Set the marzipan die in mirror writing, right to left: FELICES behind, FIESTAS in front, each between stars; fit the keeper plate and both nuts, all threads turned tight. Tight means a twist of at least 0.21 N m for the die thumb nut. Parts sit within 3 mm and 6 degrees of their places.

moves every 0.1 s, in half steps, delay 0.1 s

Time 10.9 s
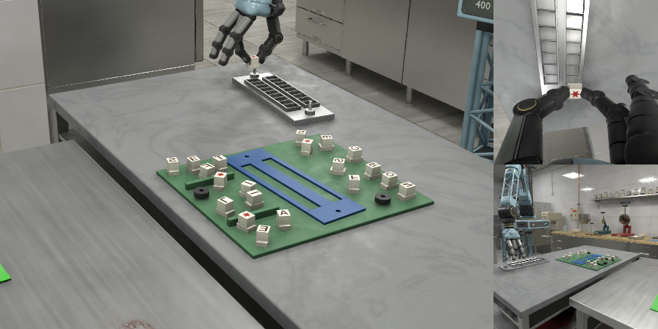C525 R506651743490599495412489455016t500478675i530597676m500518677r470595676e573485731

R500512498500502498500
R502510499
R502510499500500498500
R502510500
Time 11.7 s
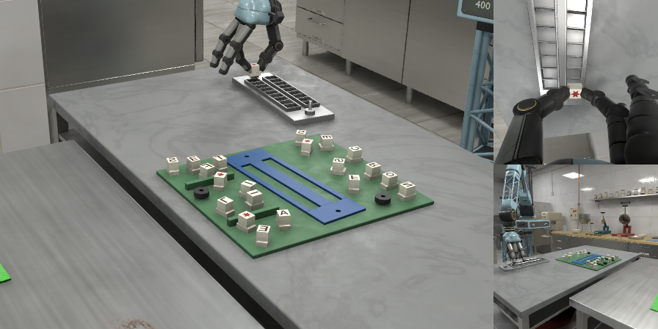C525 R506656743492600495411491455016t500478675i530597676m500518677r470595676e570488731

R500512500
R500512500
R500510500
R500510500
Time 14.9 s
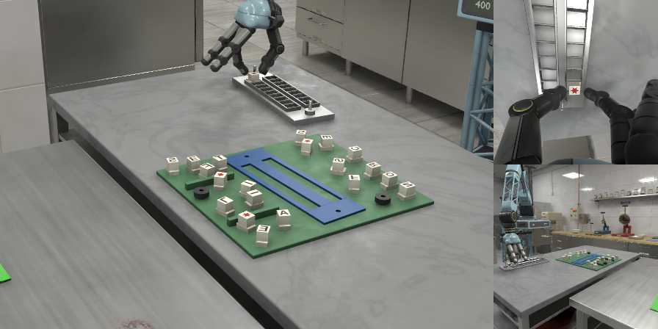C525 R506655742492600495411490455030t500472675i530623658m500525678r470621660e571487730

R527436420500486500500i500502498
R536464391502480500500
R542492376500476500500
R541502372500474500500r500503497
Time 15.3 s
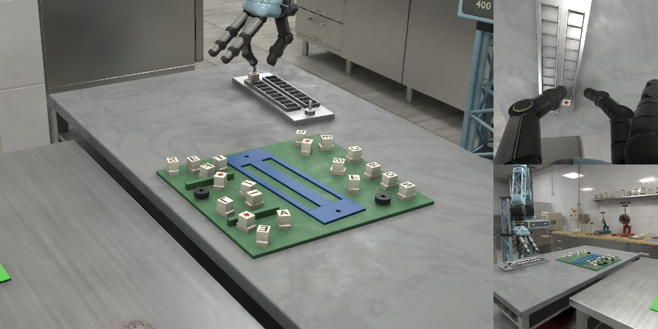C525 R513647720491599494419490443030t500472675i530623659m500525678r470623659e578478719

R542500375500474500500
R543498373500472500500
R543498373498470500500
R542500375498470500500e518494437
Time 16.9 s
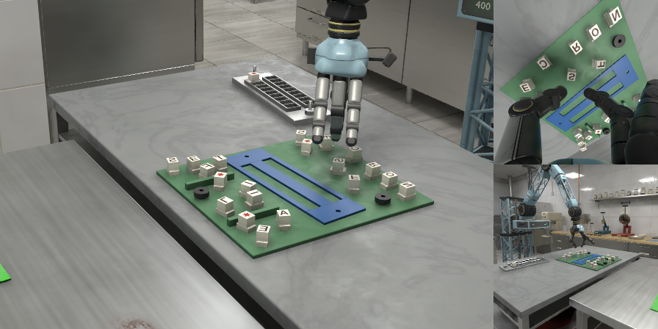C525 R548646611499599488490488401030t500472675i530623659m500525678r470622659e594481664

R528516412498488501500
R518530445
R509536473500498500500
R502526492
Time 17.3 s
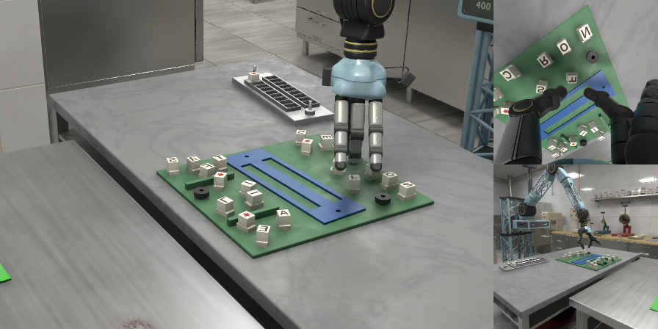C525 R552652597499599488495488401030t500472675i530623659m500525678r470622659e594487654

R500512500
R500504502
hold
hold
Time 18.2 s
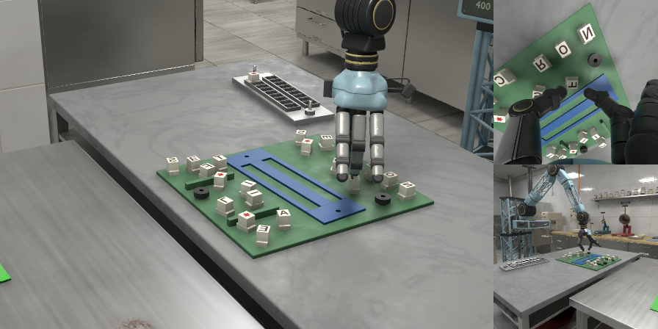C525 R553657598499599487496487401030t500472675i530623659m500525678r470622659e591490654

R502530500
R502516500
R500504500r500504496
R500502500
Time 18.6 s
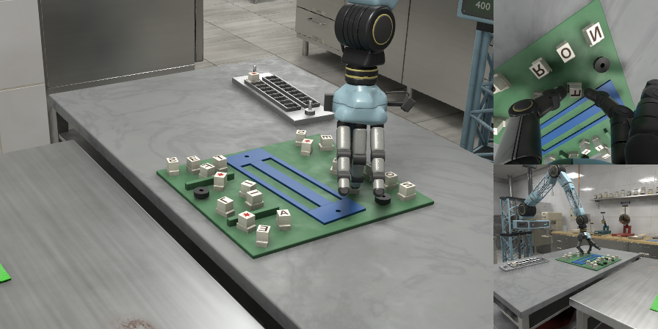C525 R554662599499599488497488401030t500472675i530623659m500525678r470622659e590493652

hold
hold
Rt500501500i500502498m500499500r500502498
Rt500504500m500496500
hold
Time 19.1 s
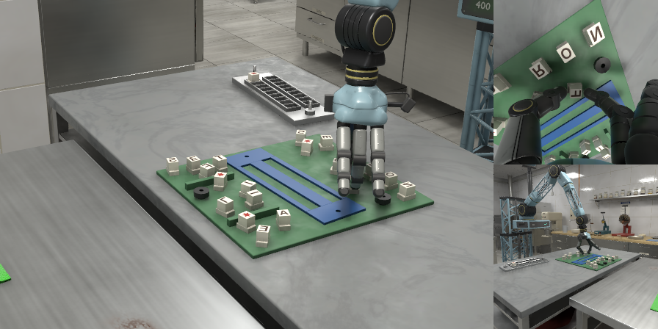C525 R554663599499599488497488401029t500472675i530622659m500525678r470622660e590493652

Rm500496500r500503497
Rt500504500m500496500
hold
Rt500504500
Rt500507497i500501499m500487495r500502498
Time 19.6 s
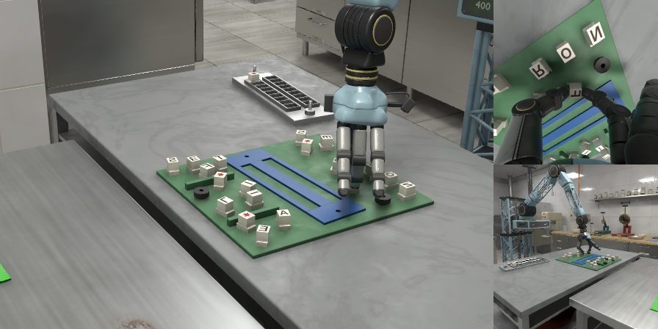C525 R554663599499599488497488401020t500477676i530622659m500520678r470621661e590493652

Rt500516493i500497502m500474488r500499501
Rt500520491i500494505m500467484r500495504
Rt500519492i500492506m500471486r500493505
Rt500519492i500494504m500470486r500492506
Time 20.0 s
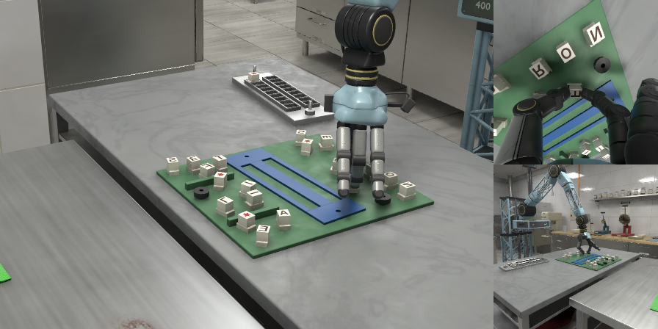C525 R554663599499599488497488401016t500479675i530615665m500518677r470617664e590493652

Ri500496503r500492505
Ri500499501m500471486r500492505
R500496500i500501499
R500480500m500472487r500493504
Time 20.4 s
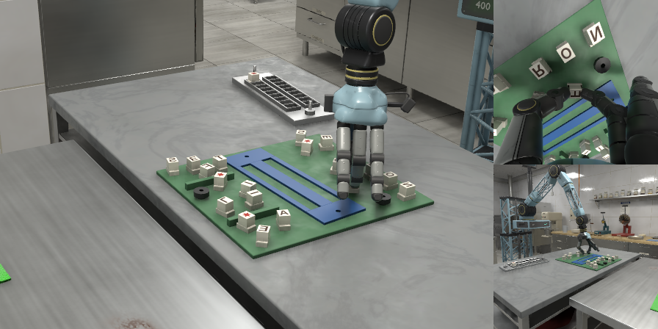C525 R554663599499599488497488401016t500479675i530608670m500518677r470607670e590493652

R499460504r500493504
R493428519500506500500t500518493i500497502
R487410542500512498500i500495503r500496502
R474432578500516498500e517444562
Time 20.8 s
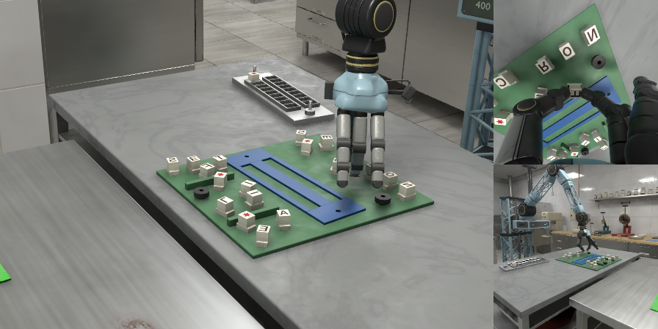C525 R553651601499599487494487401016t500479675i530607671m500518677r470600674e595483659

R464472610500520498500e496464563
R458496624500524498500i500498501r500498501
R457500627500528500500
R460498626500530500500
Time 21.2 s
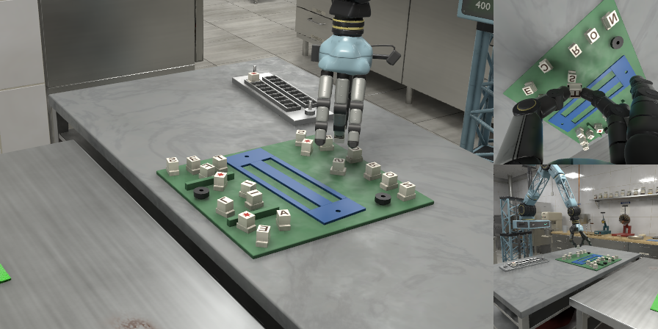C525 R545645624498599487478487403016t500479675i530603673m500518677r470598675e593477673

R460500626502530499500i500498501r500498500
R458502625502530499500
R458500624500530500500
R460498624500532500500i500498501r500499501
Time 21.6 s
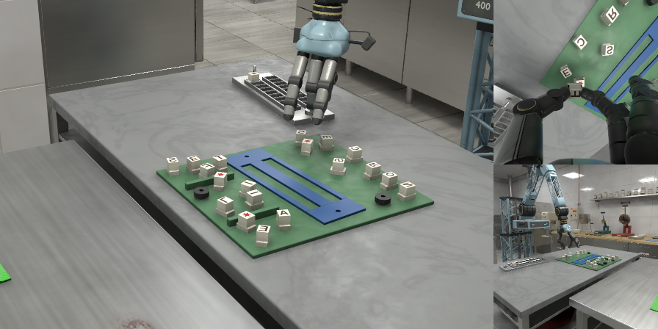C525 R537645652495599488457487411016t500479675i530601674m500518677r470595676e588475688

R458498625502532500500
R458500624502532500500
R460500624502532500500
R460500626500532500500
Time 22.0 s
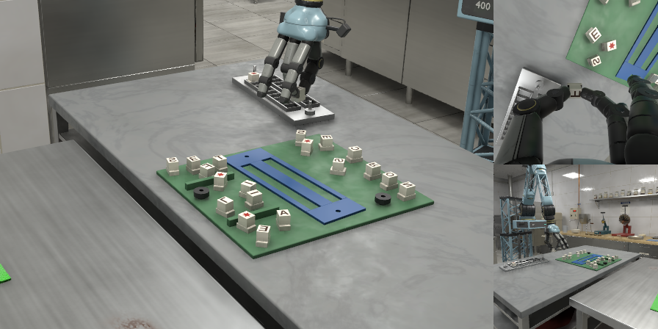C525 R528645679492599490437487424016t500479675i530600675m500518677r470595677e585474701

R458500624500530500500
R458500624502528500500
R458500624502528499500
R460500624500526500500
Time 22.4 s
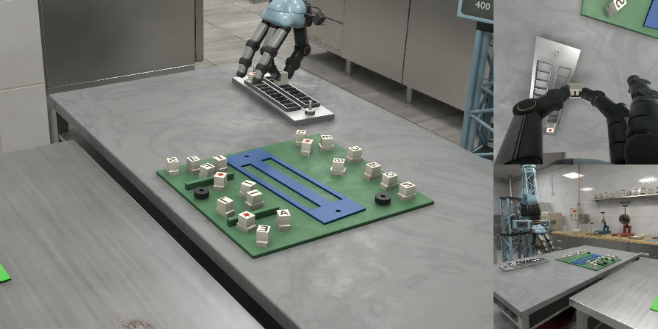C525 R520645706490599492421488440016t500479675i530600675m500517677r470595677e582475715

R458500624500524500500e485514552
R463504614502520500500
R468510595502514500500
R479524565
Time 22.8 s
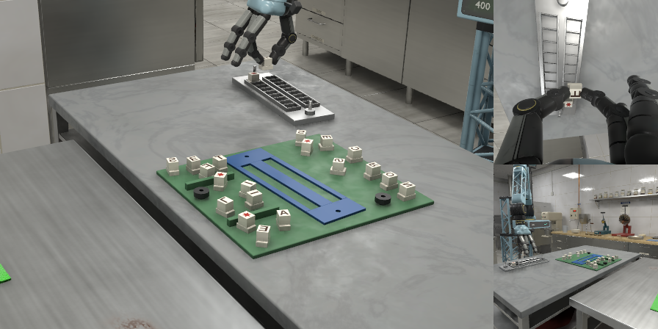C525 R512646731490599494412488453016t500479675i530600675m500517677r470595677e578479726

R489536536
R495532513501502502500
R500518502
R502506500
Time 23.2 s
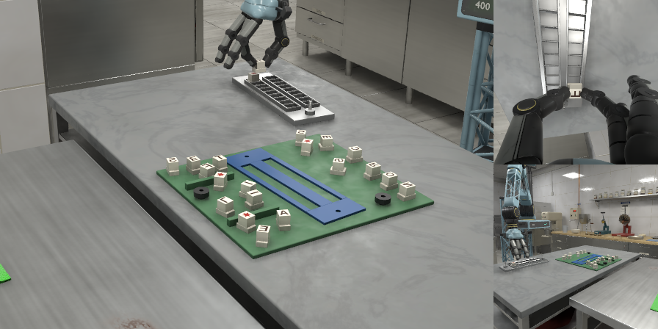C525 R509652738489599494411488455016t500479675i530600675m500517677r470595677e574484730

hold
hold
hold
hold
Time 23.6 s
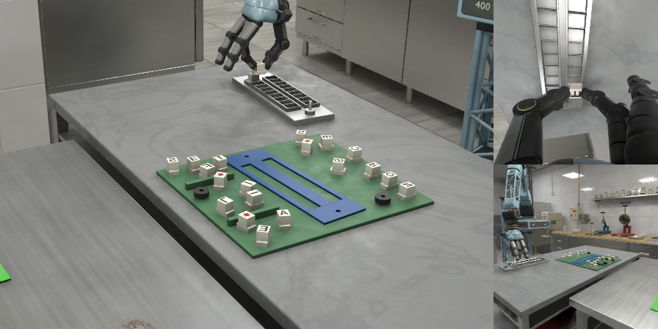C525 R509652738489599495411488455016t500479675i530600675m500517677r470595677e574484730

R500500500500500498500
R497502497499498496500
R495504495499498496500
R495506497501500494500
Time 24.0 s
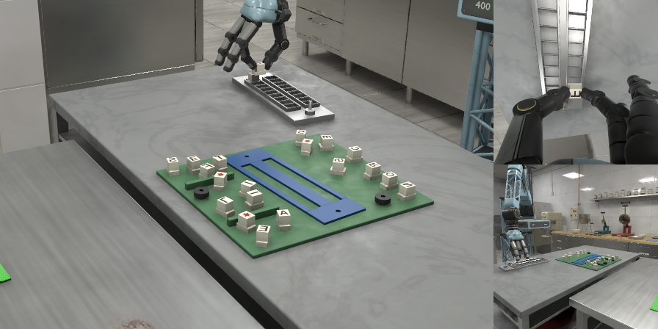C525 R509653738491599494411489455016t500479675i530600675m500517677r470595677e573485729

R497506497
R499508496500500498500
R502510500
R500512502
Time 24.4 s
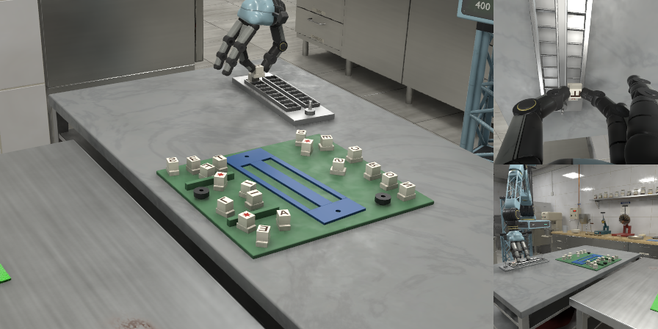C525 R509655738493600495411492455016t500479675i530600675m500517677r470595677e571486727

R500512500
R500510500
R500510500i500499500m500473488
R500512500
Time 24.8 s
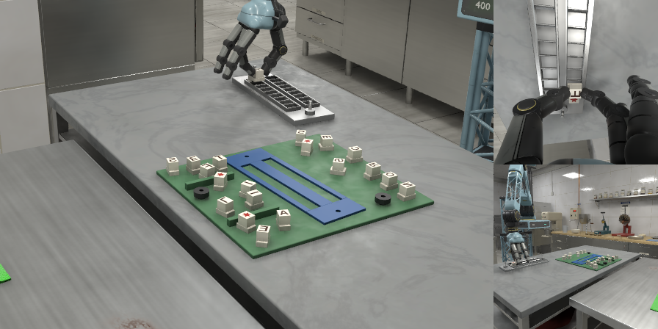C525 R509657738493600495411492455016t500479675i530599675m500518677r470595677e570488728

R500512498
R500510498i500497501
R500510500
R500510500
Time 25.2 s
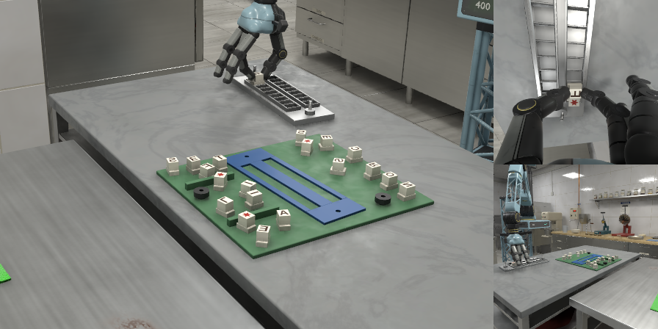C525 R509660738493600495411492455016t500479675i530596676m500518677r470595677e568490728

R500508500
hold
hold
Rt500515494i500499500m500477490
Rt500506498m500490497
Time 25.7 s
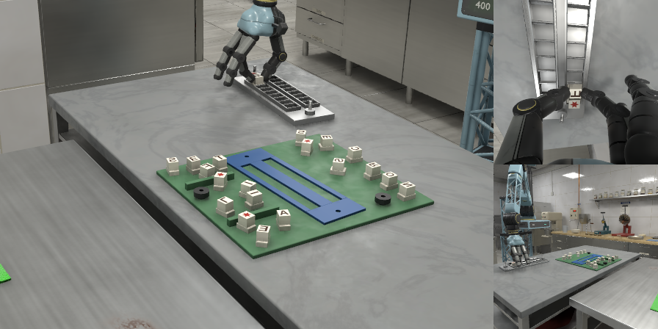C525 R508661738493600495411492455016t500479675i530595676m500518677r470595677e568491729

Rt500499500i500501500m500500501
Ri500501500m500501500
R500502500
Rt500499500m500500499
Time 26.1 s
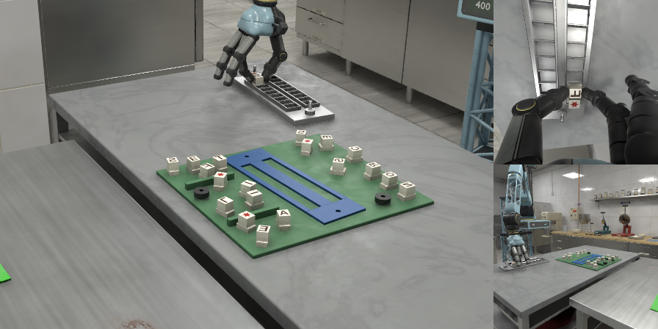C525 R509661738493600495411492455020t500477675i530596676m500520678r470595677e568491729

Rt500498500m500502500
Rt500497500m500503500
Rt500497500
Rt500498500i500508496m500503500r500509496
Ri500517490r500517491
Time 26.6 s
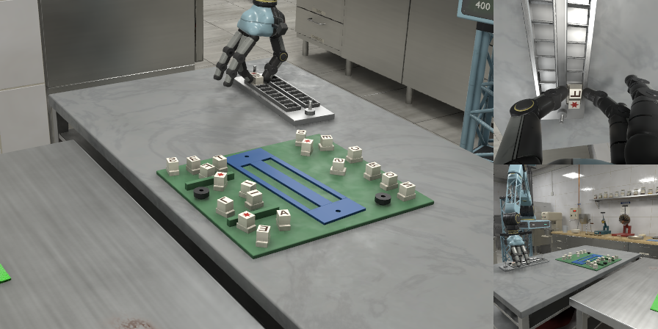C525 R508661738493600495411492455026t500474675i530597675m500523677r470596676e568491729

Ri500522486m500502500r500521487
Rt500499500r500517488
Ri500512491m500501501r500514489
Rt500499501i500508494r500509492
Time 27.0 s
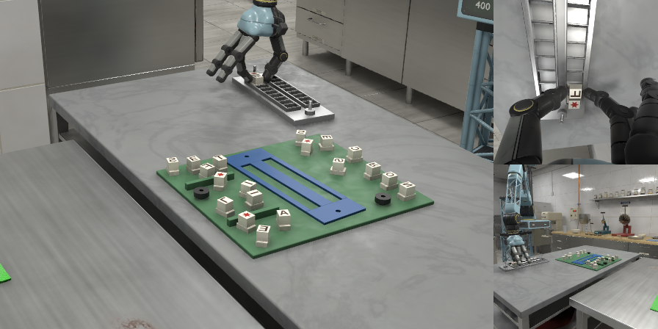C525 R508661738493600495411492455028t500473675i530618662m500525678r470618662e568491729

R500496500i500506495r500506495
R500490500
R502482500
R502472499i500503497
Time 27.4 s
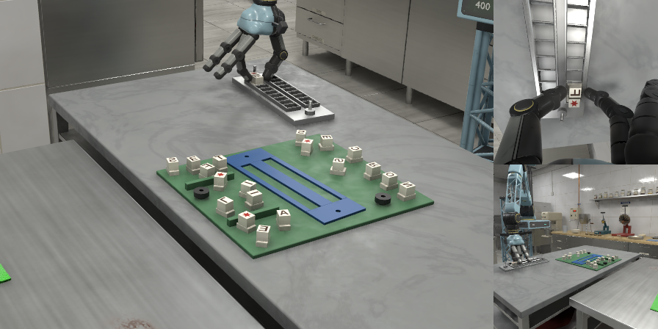C525 R509659738493600495411492455030t500472676i530621660m500525678r470625657e569489728

R509450480500502500500i500503497
R520430455500504500500m500501500
R531442425500506500500
R542472401500510500500i500503497
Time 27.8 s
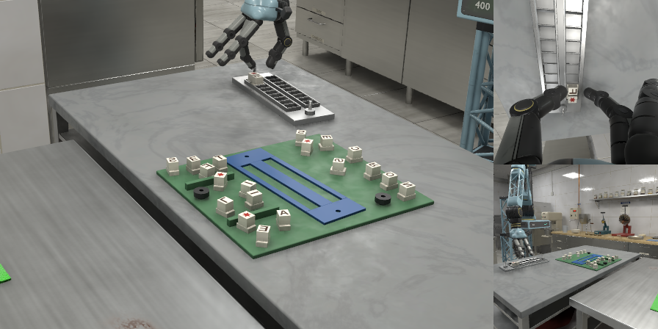C525 R512647729492600495410491457030t500472676i530620661m500526678r470624657e577480721

R545496390500512500500
R548500386500510500500i500503497
R549498387500510500500i500503497
R549498389500512500500i500503497
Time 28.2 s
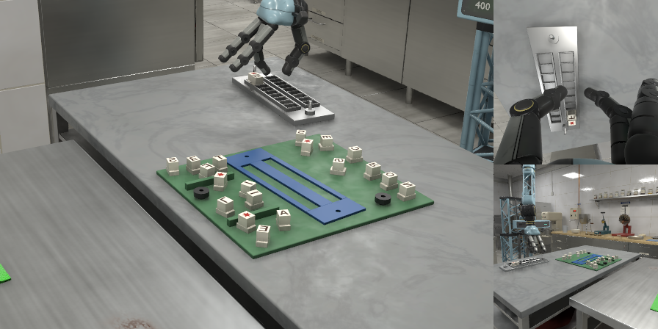C525 R522646704491600495407490465030t500472676i530618662m500526678r470624657e583476705

R547498390500514502500i500503497
R546498392500512502500i500503497
R546498392500512500500e532492430
R547498390500512500500i500505496e531494442
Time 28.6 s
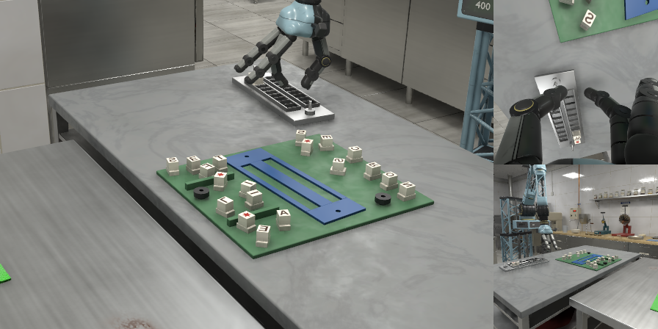C525 R532646681490599496404489475030t500472676i530616665m500526678r470624657e590473688

R545498388500510502500e530494446
R547498388500508502500e530498448
R545502396500508500500i500505496e529502443
R540510407500506500500i500504496e528510437
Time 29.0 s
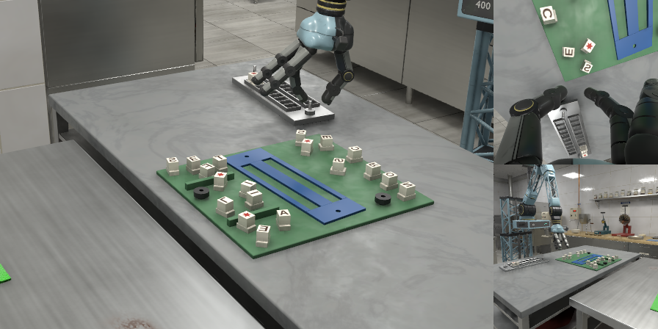C525 R541646657489599498402488482030t500472676i530621660m500526678r470624657e597473675

R527522433500504500500e513516448
R516534461i500504496
R506532485i500503497
R501520496
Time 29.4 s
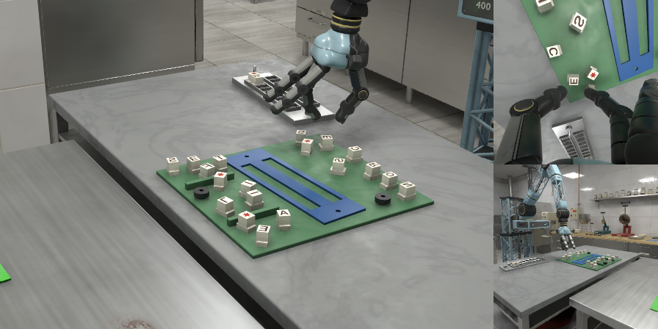C525 R545652647488599498402488484030t500472676i530621661m500526678r470624657e597477666

R502508500
Ri500503497
hold
Ri500503497
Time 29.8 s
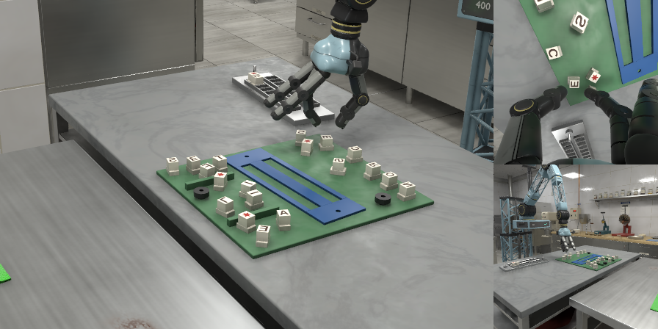C525 R545653647488599498402488484030t500472676i530619662m500526678r470624657e596478666

R500500500i500503497
R500508502i500503497
R497520505i500507494
R497534505
R498544501i500507494
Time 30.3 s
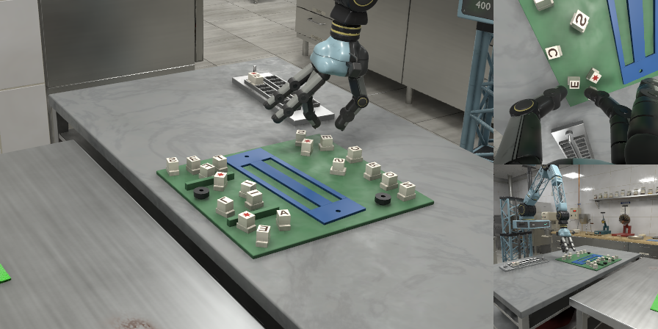C525 R545656647488599498402488483030t500472676i530620662m500526678r470624657e593481665

R500536500500500502500
R500522500
R502508500
hold
